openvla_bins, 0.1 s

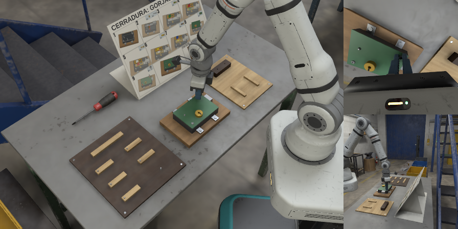R 98 -73 1424, 0 63 78, 23 -76 61, 8. Base. Camera 1124, 0 -62 -78

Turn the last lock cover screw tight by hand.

128 128 128 129 131 131 53 128 128 128
